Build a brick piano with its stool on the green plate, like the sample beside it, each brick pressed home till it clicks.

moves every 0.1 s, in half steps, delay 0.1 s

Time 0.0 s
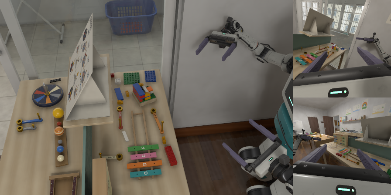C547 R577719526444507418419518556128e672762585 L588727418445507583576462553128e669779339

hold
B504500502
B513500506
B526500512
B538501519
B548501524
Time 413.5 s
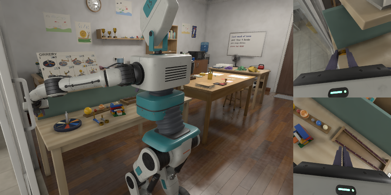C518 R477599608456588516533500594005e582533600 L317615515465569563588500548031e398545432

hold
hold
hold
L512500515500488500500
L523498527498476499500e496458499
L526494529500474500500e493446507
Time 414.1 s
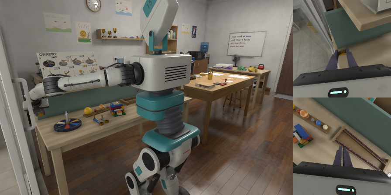C518 R477599608456588516533500594005e582533600 L318615516464570562586500551031e398543430

Re501504498 L527492520500478500500e496448509
L528492511500480500500e498460506
L528492509499480497500e501472503
L527494510499480497500
L528488509500480500500
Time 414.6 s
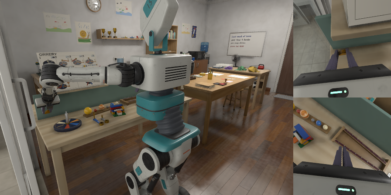C518 R477599608456588516533500594005e582534600 L326612521451570552573500569031e398531432

L545470496500472500500e506508468
L567450482500464500500e509504461
L576438476502460501500e508494469
L578436477502460501500e504486491
L577440474500460500500
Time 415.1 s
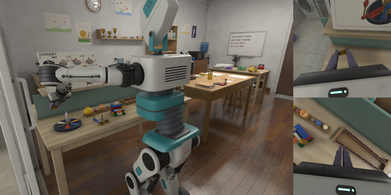C518 R477599608456588515533500594005e582534600 L343601518437569535549500587031e400530425

L579442475498460499500
L581444475498460499500
L582450473498460499500
L583478476498468499500
L583514480497480498500e494488546
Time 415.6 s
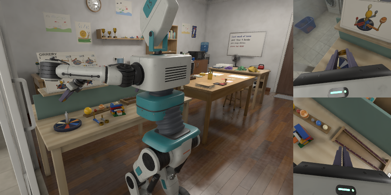C518 R477599608456588516533500594005e582534600 L362586512429569514518499598031e399526430

L581544482497488498500e493496543
L581560482498492499500e494504549
L583566483499494497500
L583564483499496497500
L581564482498496499500
